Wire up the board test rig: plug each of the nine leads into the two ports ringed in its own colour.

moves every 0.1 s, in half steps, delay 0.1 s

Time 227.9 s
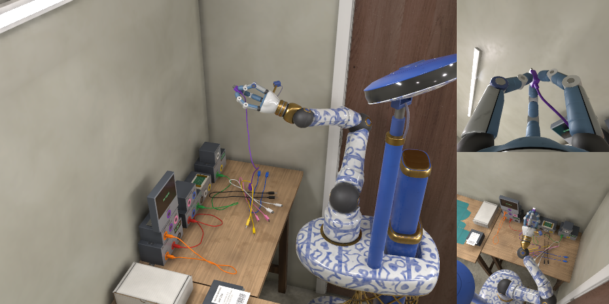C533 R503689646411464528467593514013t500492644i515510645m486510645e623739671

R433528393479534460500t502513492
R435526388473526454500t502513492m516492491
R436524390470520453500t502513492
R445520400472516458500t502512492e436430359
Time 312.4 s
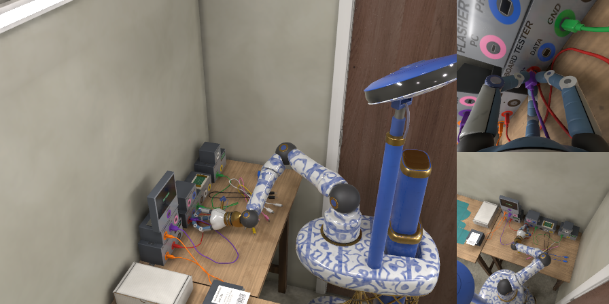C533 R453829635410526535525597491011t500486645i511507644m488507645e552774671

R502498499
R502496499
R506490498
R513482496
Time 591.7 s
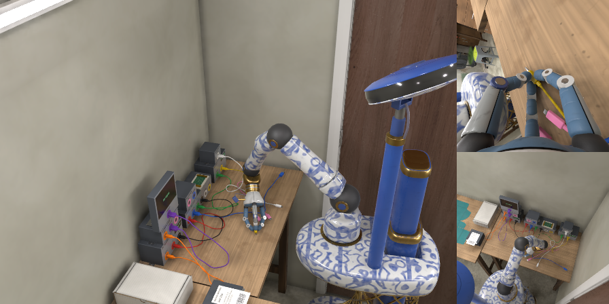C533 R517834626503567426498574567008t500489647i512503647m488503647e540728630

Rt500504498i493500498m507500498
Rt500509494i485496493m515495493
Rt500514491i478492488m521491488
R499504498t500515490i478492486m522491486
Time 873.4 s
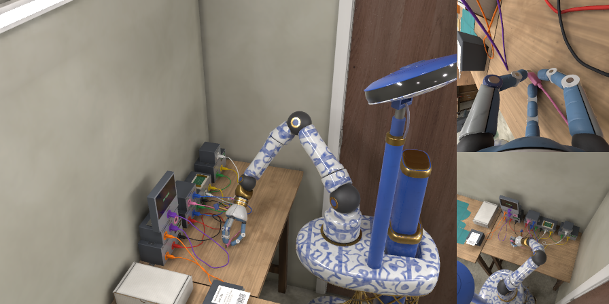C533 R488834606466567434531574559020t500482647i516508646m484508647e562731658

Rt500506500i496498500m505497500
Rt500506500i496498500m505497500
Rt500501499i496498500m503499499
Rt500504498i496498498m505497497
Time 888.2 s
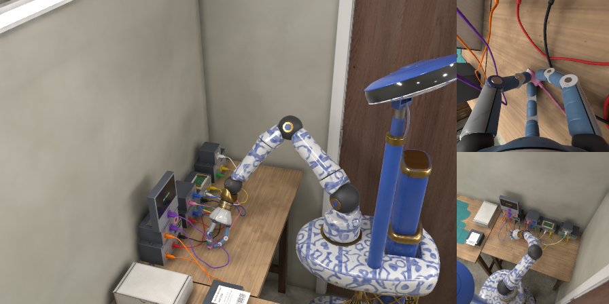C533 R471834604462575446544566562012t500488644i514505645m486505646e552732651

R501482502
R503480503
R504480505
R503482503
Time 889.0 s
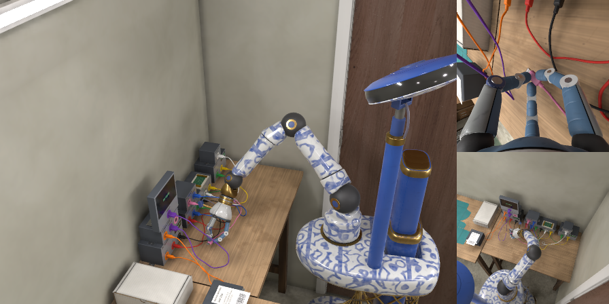C533 R472828604462576447544566562012t500488644i514506645m486505646e555728650

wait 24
R500498500
R501492502500504500500
R500486506500510500500
R501484508500518500500
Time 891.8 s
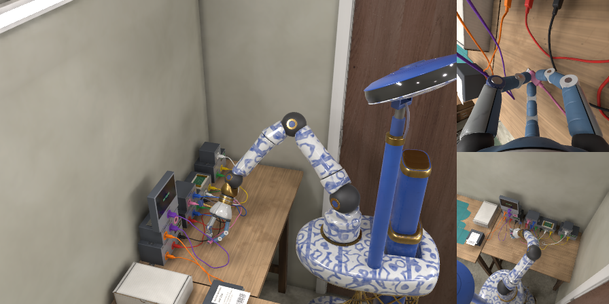C533 R472827605461575447545566561012t500488644i514506645m486505646e556727649

R499486509500524500500
R498486507500530500500
R496486508500534500500
R494488508500534500500
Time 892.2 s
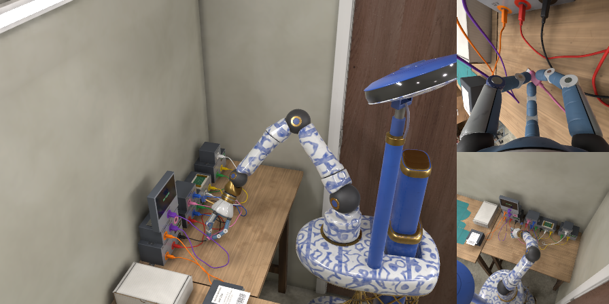C533 R471825607452575455555566551012t500488644i514506645m486505646e559723648

R492490507500536500500
R489494506500536500500
R487494506502536499500
R485494505502534499500
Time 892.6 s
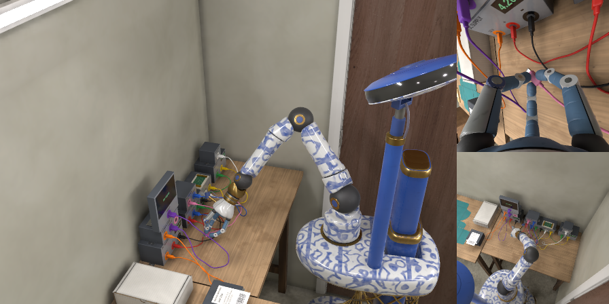C533 R469823609442575469566566536012t500488644i514506645m486505646e561720645

R482494502500536500500
R482496502500536500500
R480496502500536500500e480488458
R477498501500536500500e479488452
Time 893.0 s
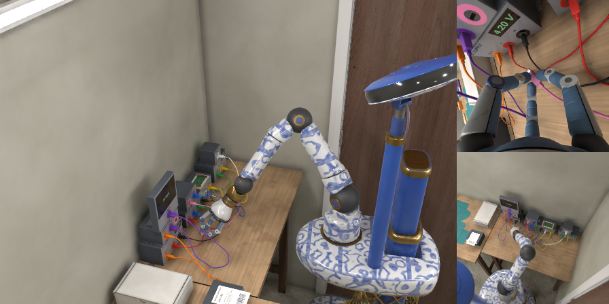C533 R465822610436575485573566518012t500488644i514506645m486505646e559717640

R475498500500536500500e476492451
R475500502502536499500e473498456
R473500500502536499500e470502459
R470502499501536502500i494499498e468508464
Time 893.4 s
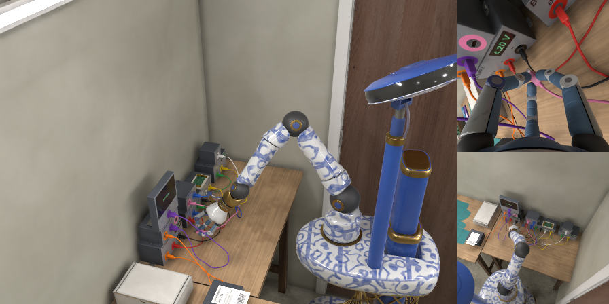C533 R460821611434575502575566498012t500488644i514506645m486505646e554716631

R470506497501534504500
R468508498501532504500
R467510496501526502500
R470512497501518502500
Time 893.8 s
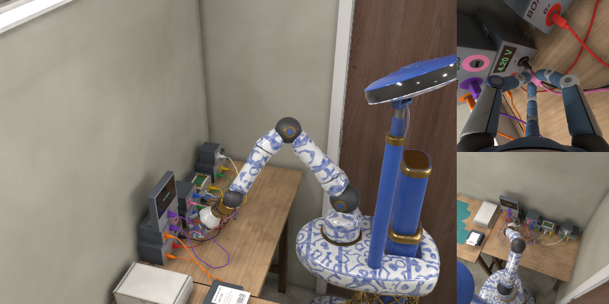C533 R453823611435574517571567481012t500488644i515505646m486506646e547719625

R474512498503510501500
R482510497501506502500
R489508497
R494502500
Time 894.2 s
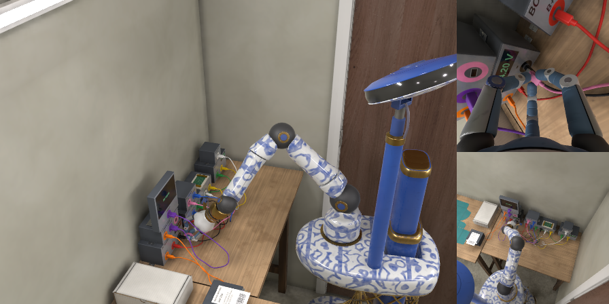C533 R448825611436573522569568476012t500488644i515505646m486506646e542723623

hold
R500500500
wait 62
R496498499i494500498
R492498501497502499500m505499498
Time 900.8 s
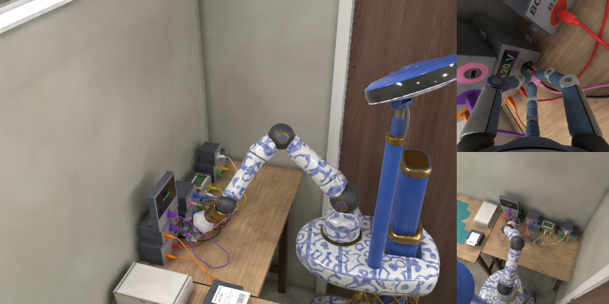C533 R447825611436573522569568476012t500488644i515505646m486506646e541724623

R488500502495504497500
R488500502496506499500
R492502501496504499500
R494502500498502501500
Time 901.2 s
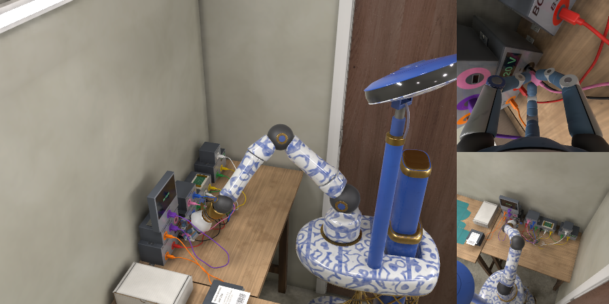C533 R445825611437574522569567473012t500488644i515505646m486506646e540725623

R498504501499502503500
R500504500501502504500i495500498
R503506501502500508500
R502506499506500513500
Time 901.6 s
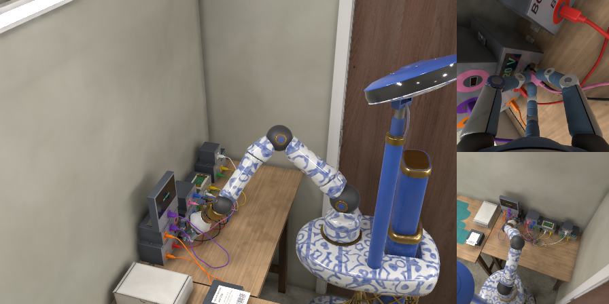C533 R445826611436574522568568471012t500488644i515505646m486506646e539726623

R503506501507500517500
R502506499505500517500
R503508501508498518500
R500508500509498520500i495501499
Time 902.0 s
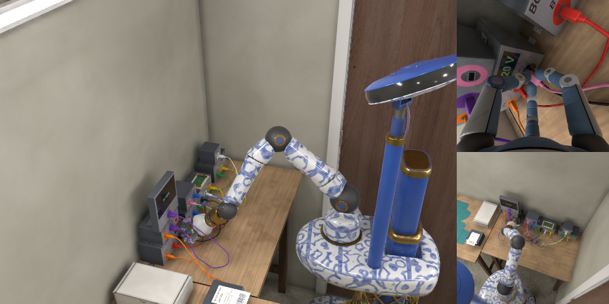C533 R445827611429566525561575474012t500488644i514504645m486506646e538727623

R500508500509498520500
R502508499509498520500
R502508499507498517500
R500508500506498513500
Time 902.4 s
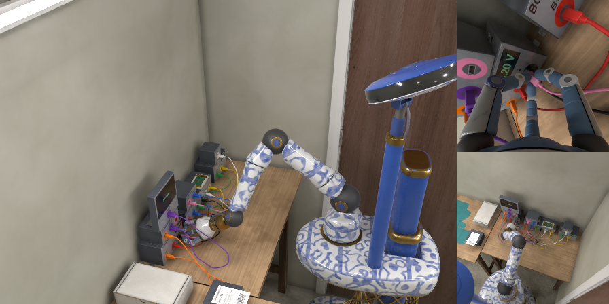C533 R445828611421555527551583479012t500488644i514504645m486505645e535731625

R498506501505500509500
hold
R500504500501500502500
hold
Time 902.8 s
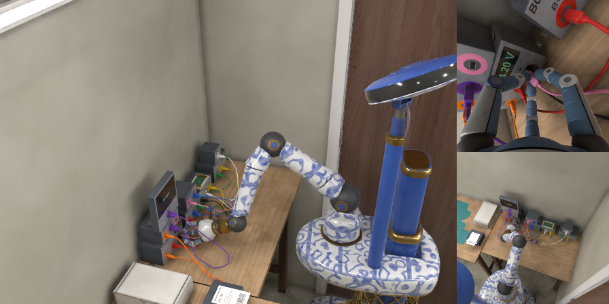C533 R445828611417547529544588483012t500488644i514504645m486505645e533734625

hold
hold
Rt500499500m504501499
Rt500499501i496503500
R498504501m503501500
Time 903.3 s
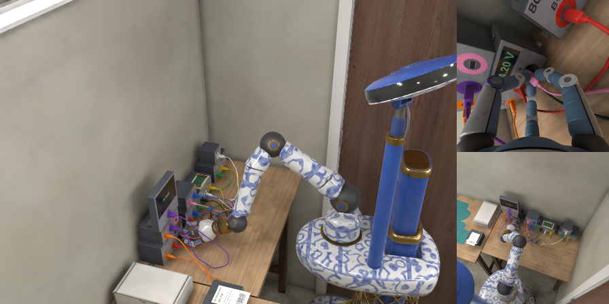C533 R445828611416547528544588483012t500487644i514503645m486505645e533734626

R498506501i497503500m503502500
hold
hold
Rm502500499
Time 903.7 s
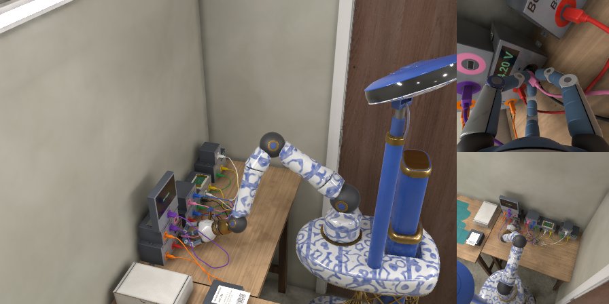C533 R445829611416547528544588483014t500486645i515504646m486506646e533734626

hold
hold
Rt500503498i493499497m506498497
Rt500508495i486495493m512494493
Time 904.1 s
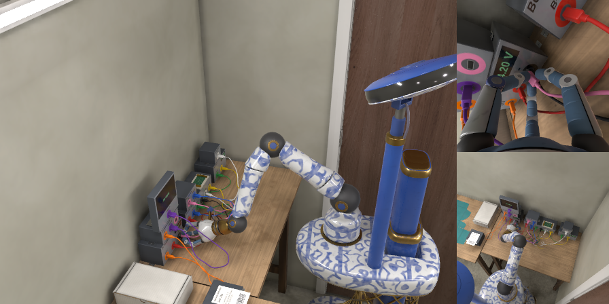C533 R445829611416547528544588483014t500486645i515504646m486506646e533734626

Rt500512493i481492489m517491490
Ri482493490
Rt500510495i482495490m518493490
Rt500509496
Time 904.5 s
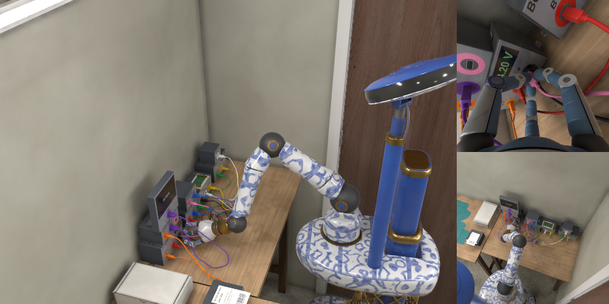C533 R445829611416547528544588483010t500489644i514502645m487504645e533735626

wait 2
R500500500t500510495
R502498499
R502496499
R503492501
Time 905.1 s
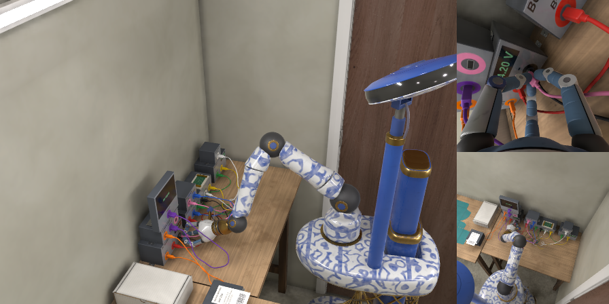C533 R445829611416547528544588483009t500490644i514503645m487504645e533734626

R504488501
R506484500
R506486500
R504488501
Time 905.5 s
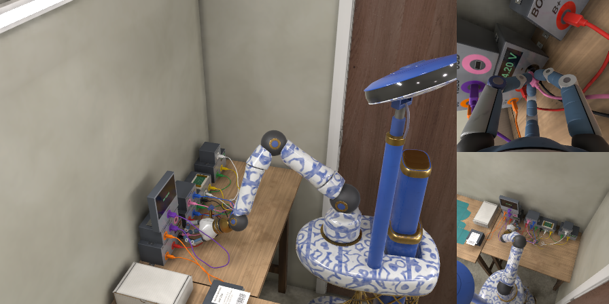C533 R446826611416547529544588483009t500490644i514503645m487504645e534732626

hold
hold
hold
R502490499
R504480499498502501500
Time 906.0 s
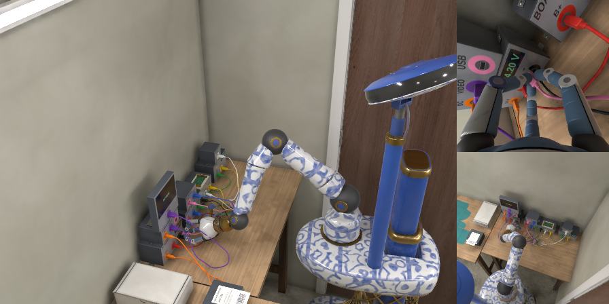C533 R447825611416547528544588483009t500490644i513503645m487504645e535731625

R504470499496502501500
R503468501494504500500
R502462499494504500500
R501462497494504500500
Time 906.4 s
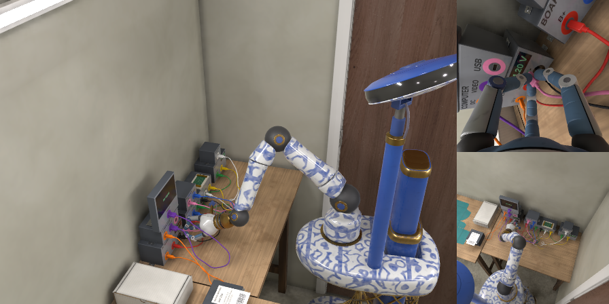C533 R447820611417547529543588480009t500490644i514503645m487505645e539727625

R501462496496504501500
R499464496496504501500
R496468495494504502500
R494472495494504500500
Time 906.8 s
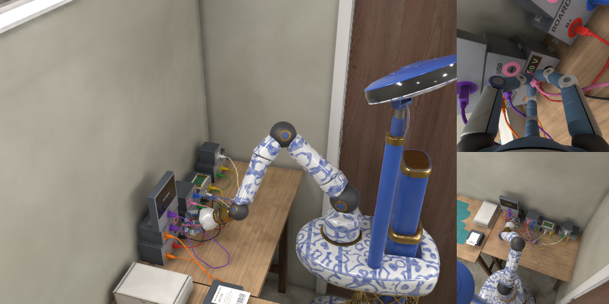C533 R448813610417548529542587476009t500490644i514503645m487505645e543722623

R494480495494504500500
R492484494496504501500
R492490496496504501500
R494494495
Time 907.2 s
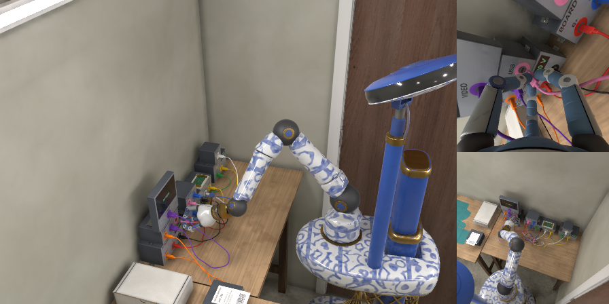C533 R446808609418549530541587471009t500490644i514503645m487505645e545720622

hold
hold
hold
R496498499502504499500
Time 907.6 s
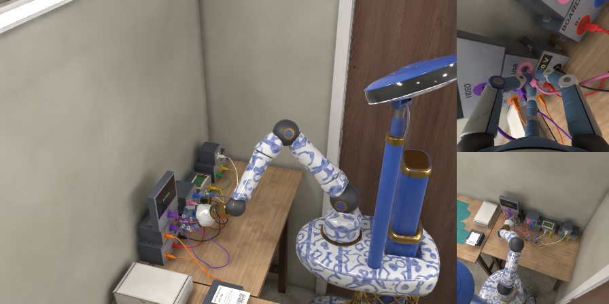C533 R446807609418549530540586470009t500490644i514503645m487505645e545720622

R491498499506506498500
R493500498508506498500
R496500499506504498500
R497498499
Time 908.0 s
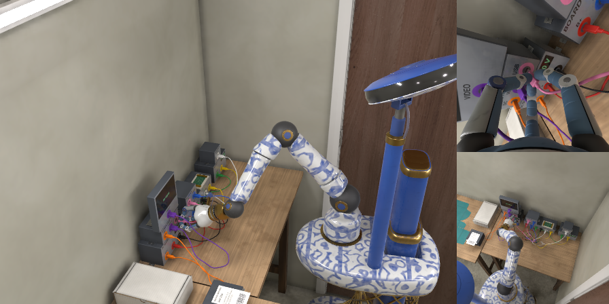C533 R444807608419548534540587472009t500490644i514503645m487505645e543720620

R498498501
hold
hold
Rt500510495i480493489m520491489
R501500502i480493488m520491488
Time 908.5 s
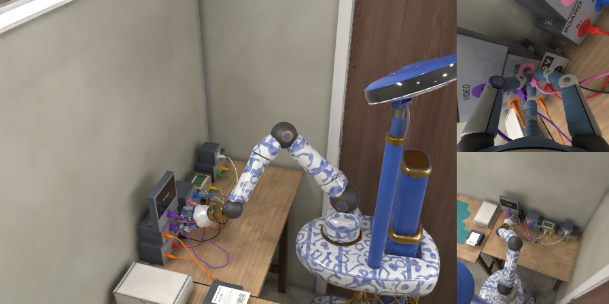C533 R444807608420548535540587472009t500490644i514503645m487505645e543721619

Ri479492488
R499500503t500511494m521491487
hold
R496500501
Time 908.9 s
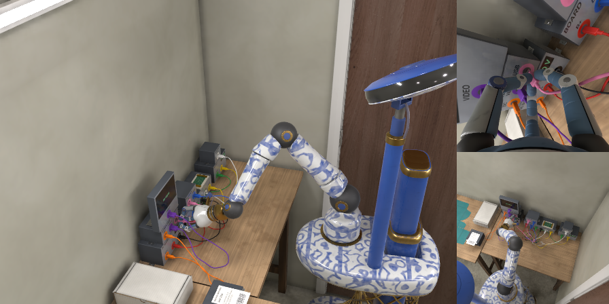C533 R444807609420548535540587472009t500491644i514503645m487505645e543721620

hold
R496500501
hold
hold
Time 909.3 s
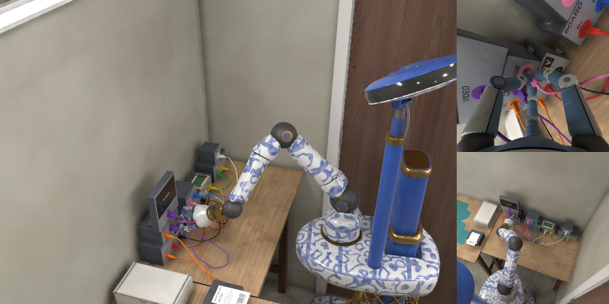C533 R444807609420548535540587472008t500492643i514504645m488505645e543721620

hold
R496498501t500513492i475490484m524488484
R494498502i474490483m525487483
R492498502t500513492
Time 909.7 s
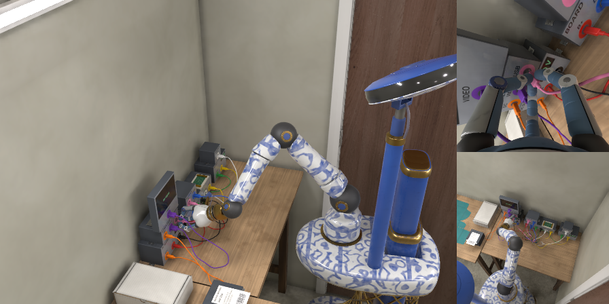C533 R443807609420548535540587472008t500492643i514503645m488506645e543721620

R492500502i474490483
R490500503
R491500505
R493500504
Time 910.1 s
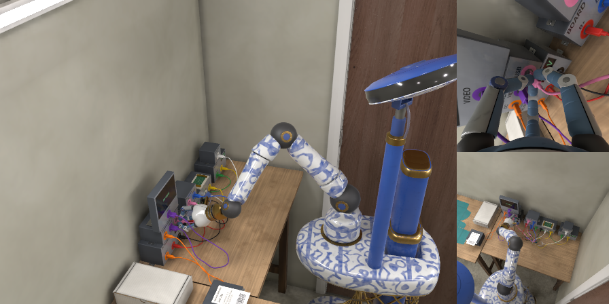C533 R443807609420548535540587472006t500494642i514502645m489507645e542721620

hold
hold
R496502501t500507496i478494488m520488487
R500502500t500505498i481496490m517489489
R504502499t500503499i483497492m515490491
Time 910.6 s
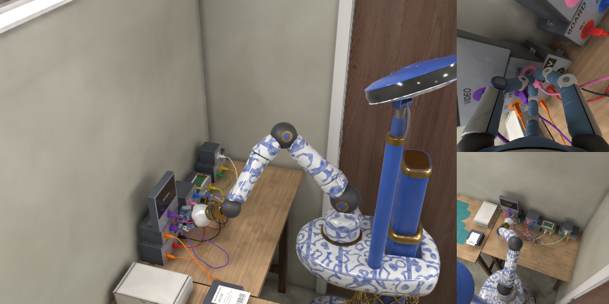C533 R442807609420548535540587472006t500495642i514501645m489507645e542721620

R508502498t500503499i484498493m514491492
R510502497t500503499i485498494m513492493
R508502498t500502499i486499494m513493493
R508500499
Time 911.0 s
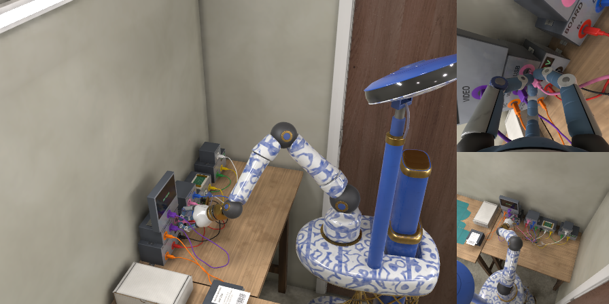C533 R444807609420548535540587472007t500493643i514501645m488506646e543721620

R510500499i486499494m513493494
R509504501t500502499m512494494
R505508503502498499500i487499495
R504514505
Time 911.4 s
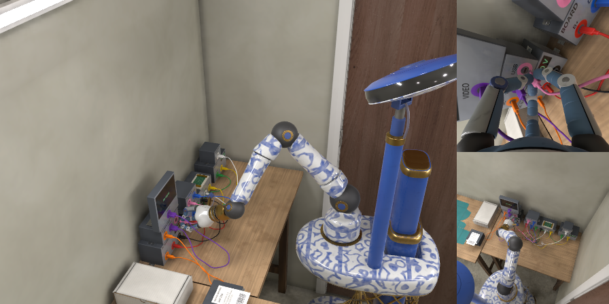C533 R446807609420548535540587472008t500493643i514501645m488506646e543720620

R506518505499498498500
R505522503499498498500
R503524503500496500500
R501530504
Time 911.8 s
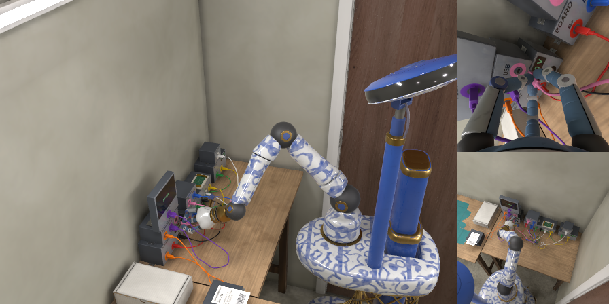C533 R447811610420549534542587473008t500493643i514501646m488506646e542722621

R499532504500498500500
R499534503500498500500
R497534503500496500500
R497532503
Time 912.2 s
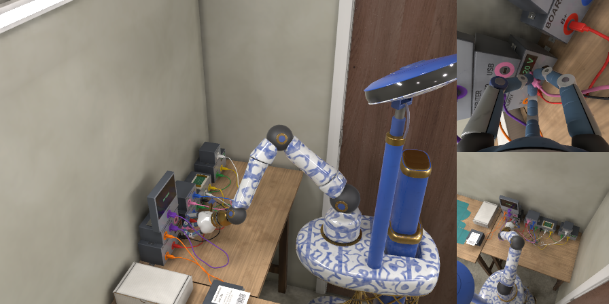C533 R446818610419549532542587474008t500493643i514501646m488506646e539726623

R496530501500498500500
R498526501500498500500
R498520501
R501510502
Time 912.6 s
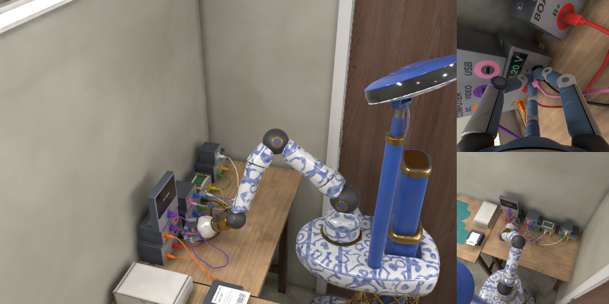C533 R446824610418549531543587475008t500493643i514501646m488506646e536730624

hold
hold
R500500500
hold
R498504501501498502500
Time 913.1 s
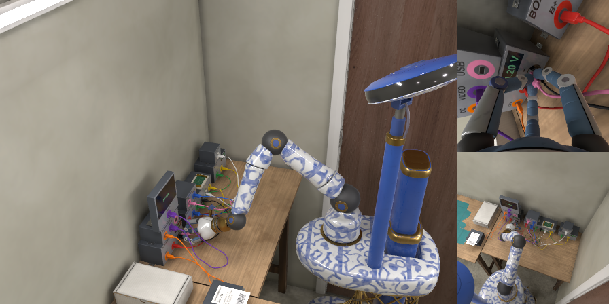C533 R446825611418549531543587475008t500493643i514501646m488506646e535731625

R498508501
R498510501503498501500
R497510499503498501500
R497508499
